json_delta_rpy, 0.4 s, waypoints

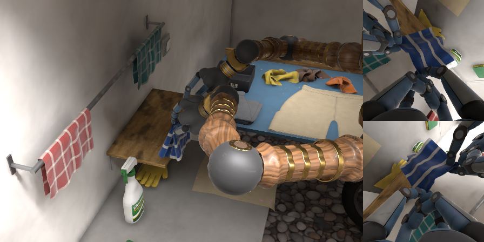R 688 -57 1299, 62 34 -70, 75 0 66, 0, tips 0 -3 174, -25 0 111, 8 12 180, 18 0 144. L 688 59 1302, 62 -34 -70, -75 0 -66, 0, tips 0 5 175, -27 0 110, 5 -14 183, 12 0 139. Base. Camera 279 1205 2206, 27 -76 -59, -95 -32 -1

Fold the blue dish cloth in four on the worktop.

{"right": {"position": {"x": 17.8, "y": -2.7, "z": 4.3}, "rotation": {"roll": 0.1, "pitch": -1.9, "yaw": -0.1}, "thumb": {"thumb_x": 0.0, "thumb_y": 1.6, "thumb_z": -1.0}, "index": {"index_x": -0.9, "index_y": 0.0, "index_z": 3.3}, "middle": {"middle_x": -1.2, "middle_y": -3.9, "middle_z": -1.8}, "ring": {"ring_x": 7.9, "ring_y": 0.0, "ring_z": -10.3}}, "left": {"position": {"x": 17.7, "y": -1.1, "z": 0.7}, "rotation": {"roll": -0.1, "pitch": -2.3, "yaw": 0.0}, "thumb": {"thumb_x": 0.0, "thumb_y": -3.5, "thumb_z": -2.9}, "index": {"index_x": 0.7, "index_y": 0.0, "index_z": 4.3}, "middle": {"middle_x": -0.3, "middle_y": 5.2, "middle_z": -3.3}, "ring": {"ring_x": 5.5, "ring_y": 0.0, "ring_z": -10.5}}, "base": {"forward": 0.0, "left": 0.2, "turn_left": 0.0}}
